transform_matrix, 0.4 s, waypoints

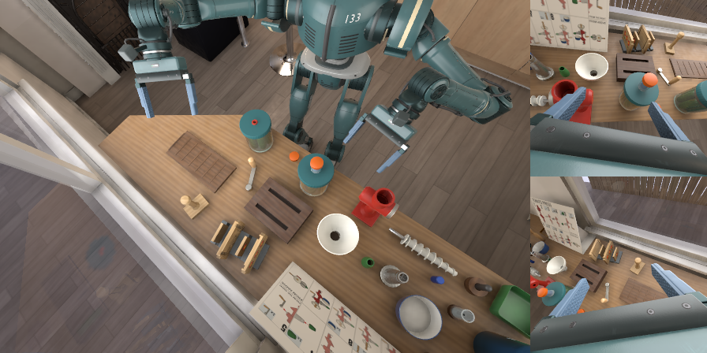R 616 -245 404, 64 29 -71, 41 -91 -1, 110. L 471 234 252, 64 -30 -70, -43 -90 0, 110. Base. Camera 812 190 885, -25 -27 -93, -43 89 -14
right matrix: 0.649 0.411 0.641 0.616 0.286 -0.912 0.294 -0.245 0.705 -0.007 -0.709 0.404; gripper: 0.110
left matrix: 0.635 -0.428 0.644 0.471 -0.301 -0.904 -0.304 0.234 0.712 -0.001 -0.703 0.252; gripper: 0.110
base: 0.000 0.000 0.000

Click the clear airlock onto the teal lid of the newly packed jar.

right matrix: 0.649 0.410 0.641 0.616 0.287 -0.912 0.294 -0.244 0.705 -0.007 -0.709 0.404
base: 0.007 0.064 -0.080
